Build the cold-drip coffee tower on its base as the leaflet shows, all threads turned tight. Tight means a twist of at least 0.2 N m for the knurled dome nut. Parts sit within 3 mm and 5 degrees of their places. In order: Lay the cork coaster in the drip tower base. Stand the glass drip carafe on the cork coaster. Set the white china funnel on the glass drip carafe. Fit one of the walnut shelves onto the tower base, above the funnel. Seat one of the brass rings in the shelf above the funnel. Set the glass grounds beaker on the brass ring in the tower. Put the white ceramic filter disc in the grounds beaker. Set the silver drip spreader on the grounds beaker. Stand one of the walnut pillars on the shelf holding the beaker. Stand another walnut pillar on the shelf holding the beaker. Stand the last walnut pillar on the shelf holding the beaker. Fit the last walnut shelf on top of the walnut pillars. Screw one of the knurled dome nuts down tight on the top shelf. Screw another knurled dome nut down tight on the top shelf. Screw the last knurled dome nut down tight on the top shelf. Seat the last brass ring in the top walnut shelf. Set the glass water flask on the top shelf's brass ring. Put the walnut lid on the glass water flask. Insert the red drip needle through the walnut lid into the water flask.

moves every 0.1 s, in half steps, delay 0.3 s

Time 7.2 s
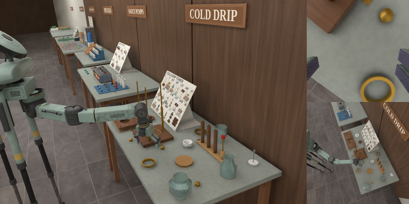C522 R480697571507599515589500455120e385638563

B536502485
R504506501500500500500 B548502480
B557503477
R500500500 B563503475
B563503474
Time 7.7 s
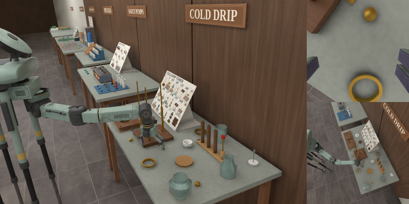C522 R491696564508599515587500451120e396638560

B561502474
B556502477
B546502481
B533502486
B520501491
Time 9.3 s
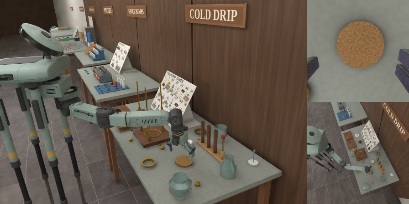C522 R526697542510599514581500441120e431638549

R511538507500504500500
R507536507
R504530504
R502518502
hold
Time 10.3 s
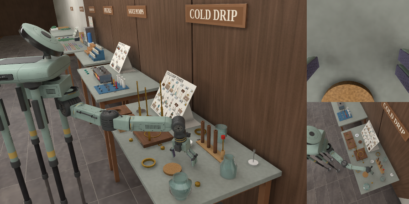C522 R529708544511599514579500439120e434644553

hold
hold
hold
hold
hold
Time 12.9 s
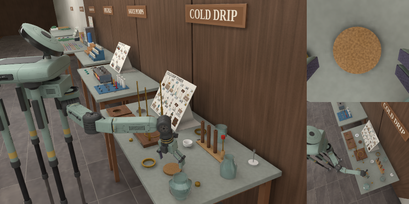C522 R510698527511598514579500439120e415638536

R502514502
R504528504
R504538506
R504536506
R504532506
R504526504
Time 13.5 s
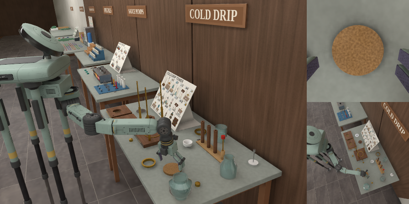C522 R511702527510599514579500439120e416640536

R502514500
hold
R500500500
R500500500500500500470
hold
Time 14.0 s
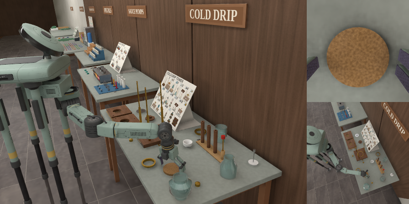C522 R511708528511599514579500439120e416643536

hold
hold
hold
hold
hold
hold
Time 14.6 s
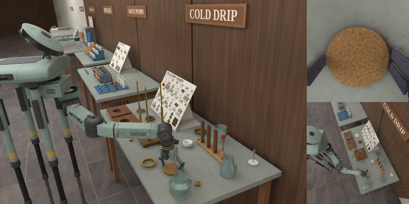C522 R511708528510599514579500439097e416643536

R500496500
R500478500500500500490
R500458500
R500450500
R500458500
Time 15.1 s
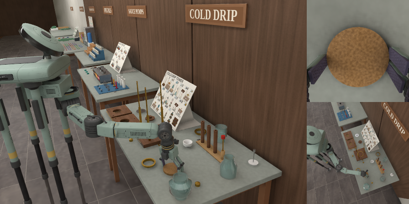C522 R511706528510599514579500439097e416642536

R500476500
hold
hold
hold
R499482518500502500500
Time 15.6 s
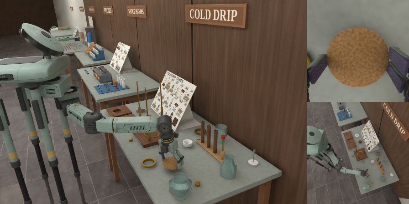C522 R511698528511599514579500439096e416638536

R497462536500504500500
R496442556500506500500
R494432570502506500500
R494426580502508500500
R491426584500508502500
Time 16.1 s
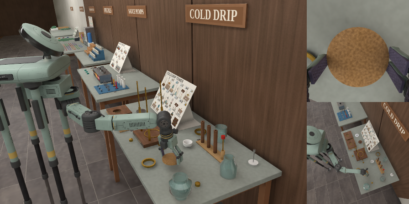C522 R511691535511599513577500437096e414634535

R491428586500508502500
R493428588502508502500
R493428586502510500500
R493426590502510500500
R491428588500508502500
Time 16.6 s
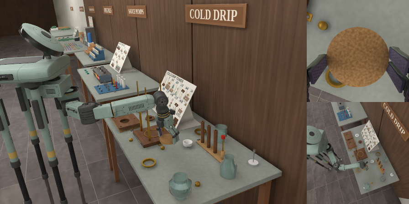C522 R509672556512599512572500431096e413622537

R491428590500508502500
R491432588500508502500
R491430588500510502500
R489430587500510502500e525476534
R485432589498508502500e527480534
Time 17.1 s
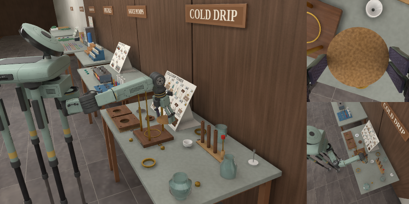C522 R507653579512599510566500425096e416611543

R477440590498508502500
R465450591498510502500e516474531
R449472586498512500500e509492515
R437496581498510498500e496496500
R438530567500510494500e495518482
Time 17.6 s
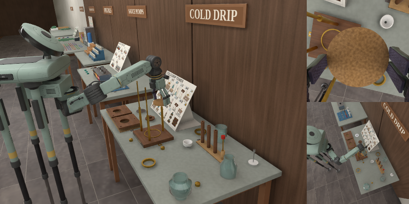C522 R501637603512599508559499419096e421603552

R445558556505510492500e498544470
R461584539507510493500e499554468
R478598524506508496500
R489604513506508498500
R495604508506508498500
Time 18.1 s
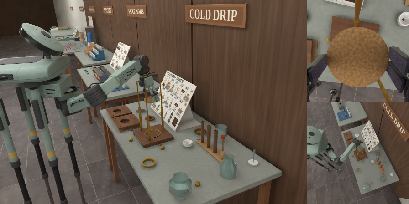C522 R487646620519598507551496414096e421609548

R500606504504508500500
R500604500502508502500
R500600498502508502500
R500596494500508502500
R501586492498506504500
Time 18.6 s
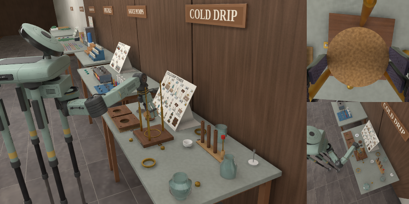C522 R486673622519598509544500410096e421621544

R500582494498506506500
R500566494500506504500
R498548496500504502500
R498524498
R500508500
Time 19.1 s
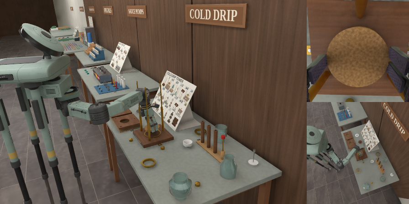C522 R486696621516598507539501408096e423631543

hold
hold
R500504500498500500500
R500508500498500498500
R500512500
R500512498
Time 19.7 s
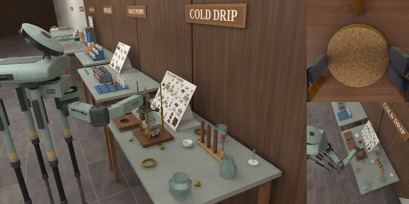C522 R486699620516599507538500408096e424632543

R500508500
hold
hold
R500500500500500500513
hold
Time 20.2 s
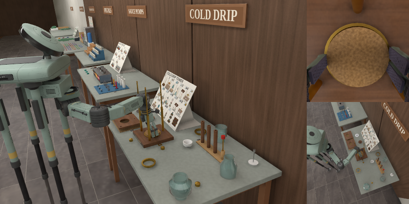C522 R486702620517598506538499408096e424633543

hold
hold
R500496500
R496476500e496494498
R494454500502502500460e492486495
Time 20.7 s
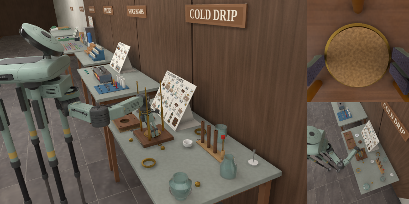C522 R486702620517598506538499408110e424633543

R496446502504508500460
R500450504508512499460
R502458506510516499460
R502466506512518499463
R500472506512520497500
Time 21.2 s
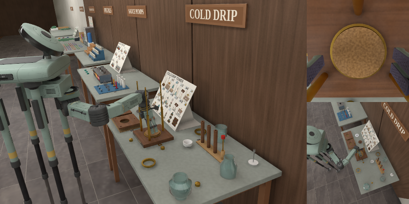C522 R485693620517598508535501406101e422630542

R496476502510520497500
R490478497508520497500
R482482495506522496500
R473484490506522494500
R467486485505520492500
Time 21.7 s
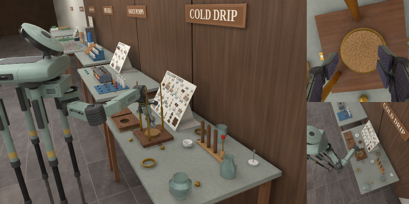C522 R485684621521597514519510402060e418628539

R460490475503520490500
R455490464501518490500
R450490454501516488500
R448492450499514486525
R456494452499512486500
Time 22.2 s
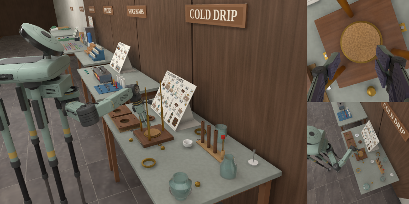C522 R476681617531594513501514401060e407626532

R471494464499510490500
R486498479
hold
hold
hold
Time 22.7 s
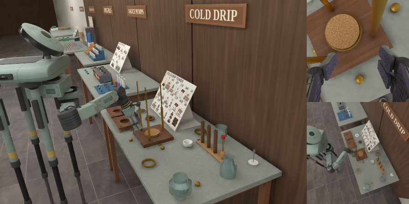C522 R465679606543590509491514401077e389626525

hold
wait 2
B500497501
B500494503
B500490505
B500487506
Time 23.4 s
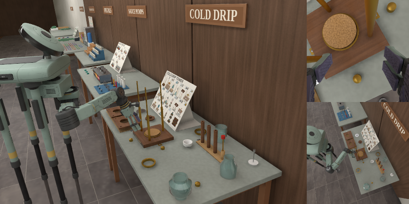C522 R465679606542590508491513401085e389626525

B500484507
B500481508
B500477510
B500475511
B500472512
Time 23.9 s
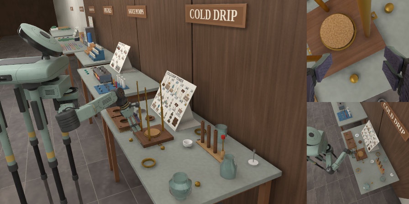C522 R465679602542590509493513401085e391626520

B501469514
B501467515
B501465516
B500463517
B500460518
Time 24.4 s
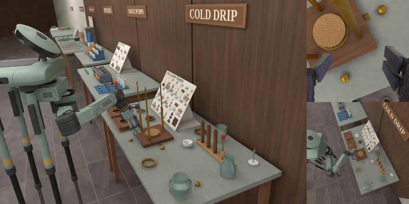C522 R465679595542590511497513401085e395626509

B501459518
B501458519
B501457520
B501454521
B501453521
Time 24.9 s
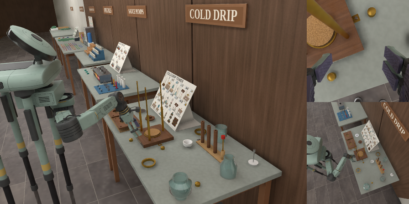C522 R466679585541590514503513401085e402626494

B501453521
B501453520
B501453521
B501454521
B501454521
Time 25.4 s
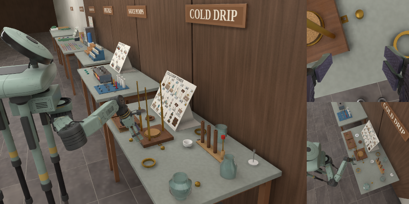C522 R468679573540590517511513402085e411626477

B501453521
B501454520
B501455520
B501457519
B501458519
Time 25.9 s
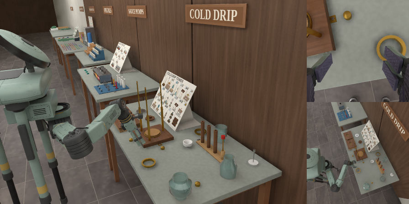C522 R471679561538590520518513403085e421626461

B501460518
B500462517
B500464516
B500466515
B501469514
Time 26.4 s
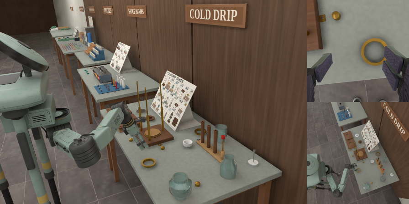C522 R474679550537590522525513404085e431626447

B501472513
B500475512
B500477510
B500480508
B500483507
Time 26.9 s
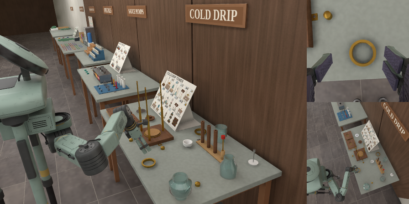C522 R477679542536590524530513406085e439626438

R500500500 B500486507
B500489505
B500493503
B500496502
hold
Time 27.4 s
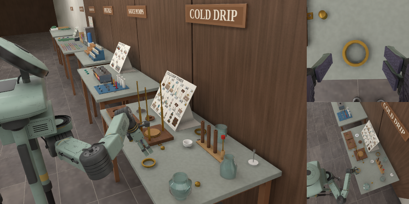C522 R479679538535590525533513406085e443626433

hold
hold
R522498494498502499500
R547496485499504497500
R572496479498504495500
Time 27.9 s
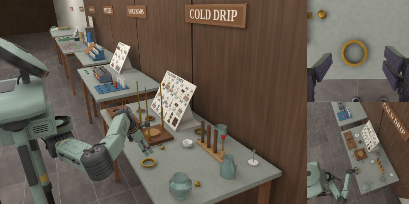C522 R479679537535590525533513407085e444626432

R585494475498506495500
R595494473497508494500
R601492472498508492500
R604492471498508492500
R605492469498508492500
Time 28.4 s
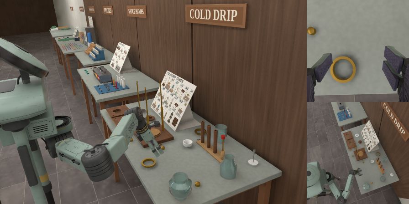C522 R498677532539589522529511405085e445626433

R604492471496508491500
R604492471496508491500
R602492470496508491500
R605492469498508492500
R605492469498508492500
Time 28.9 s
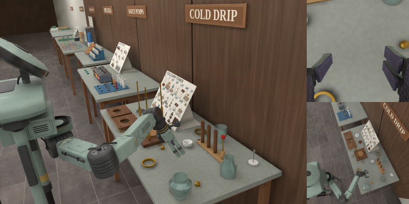C522 R524675524546587517523506403085e449627437

R602494470496508491500
R603494473496506491500
R602496475498506492500
R594500475498506492500
R583502478498506492500
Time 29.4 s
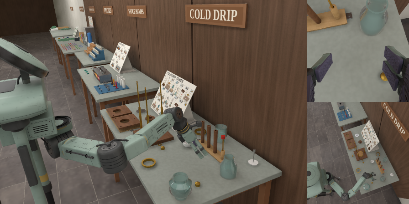C522 R551674516552585511517502402085e457628445

R563502485499506493500
R544502491498504495500
R524502495
hold
hold
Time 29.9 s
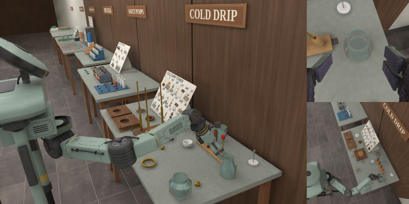C522 R571674511556582508513500401085e463631454

hold
R510516503
R522530506
R527542509
R526540508
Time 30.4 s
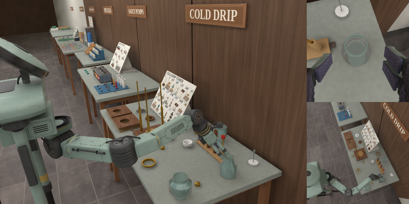C522 R572675511557582507513500401085e464631455

R522536506
R520530505
R512516502
hold
hold
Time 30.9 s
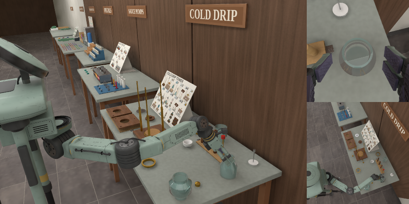C522 R579685513557582507513500401085e467637461

hold
hold
R500500500500500500460
R500500500500500500460
R500500500500500500460
R500500500500500500463
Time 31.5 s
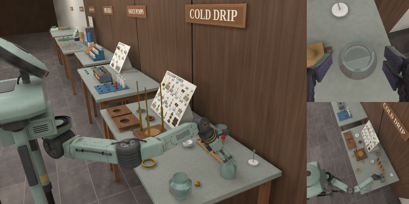C522 R579686513557582507513500401084e467637461

hold
hold
hold
hold
hold
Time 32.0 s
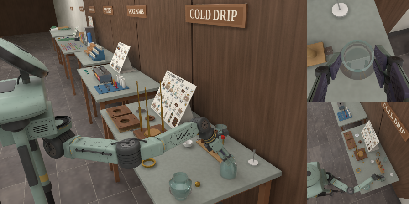C522 R579686513557582507513500401051e467637461

hold
R500488500
R500466500
R500450500
R500448500
R500462500
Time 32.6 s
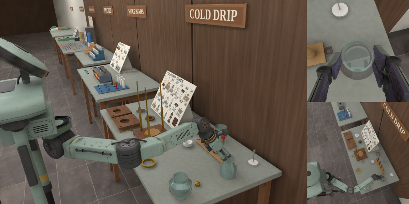C522 R579684513557582507513500401051e467636461

hold
hold
hold
R479492513
R455486527500498500500
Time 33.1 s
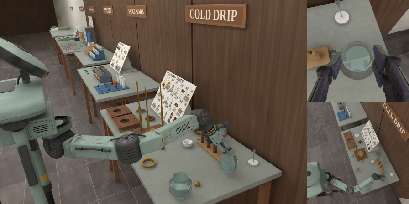C522 R579676513557582507513500401051e467632462

R431484541500496500500
R417488550
R408490556499496502500
R405492559499494502500
R402494560501494503500
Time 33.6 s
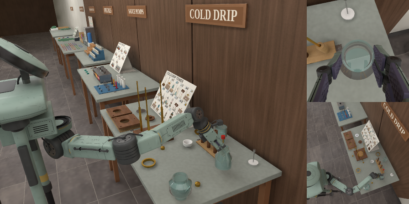C522 R569674519557582508514500401051e464629456

R403496558502494501500
R403496558502494501500
R403496558499494502500
R405494559499496502500
R403496562500496500500
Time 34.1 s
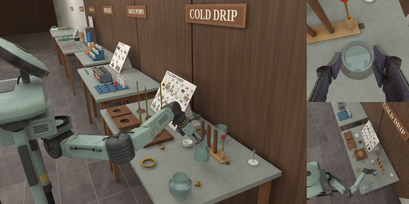C522 R544672534557582511519500402051e460624451

R402496560502494501500
R401496561501494503500
R402494560499494502500
R401496561
R402496560500496500500
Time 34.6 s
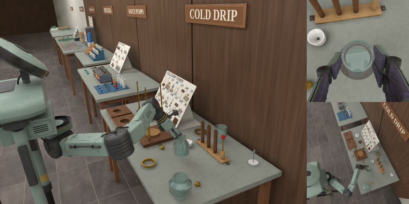C522 R519671549556582514523500403051e461620455

R404496561499494502500
R404496560501494503500
R404496561501494503500
R406496561
R409496563499496502500
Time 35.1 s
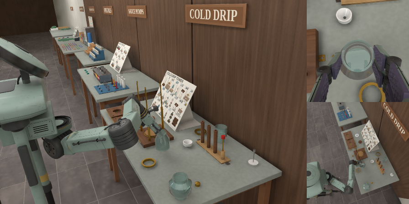C522 R494670565555582515528499404051e465615467

R412498570499494502500
R418496576499494502500
R432496588501494503500e519524609
R454496598503494502500e516536606
R486500602503494502500e505526597
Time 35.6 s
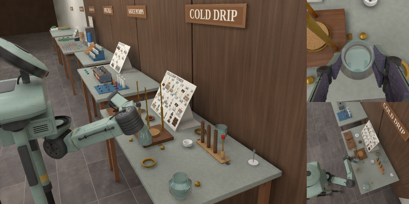C522 R470670582553583517532500405051e470610490

R516498601503494499500
R550500586502494497500
R574502572
R587508554502498497500
R582512537500498496500
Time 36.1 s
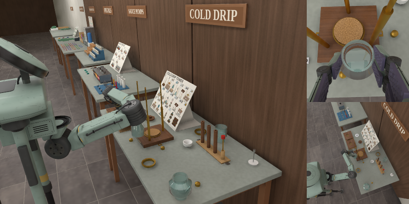C522 R464669607551584520536501407051e471616514

R562516524
R541518514
R519512506
R507504499
hold
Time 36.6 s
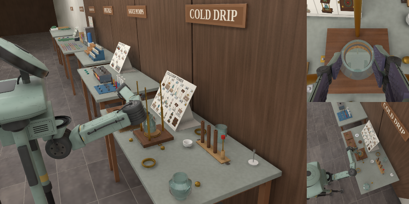C522 R483673619552583521538500407051e471620518

hold
R501502498
R500506500501500498500
R498508499
R498508499
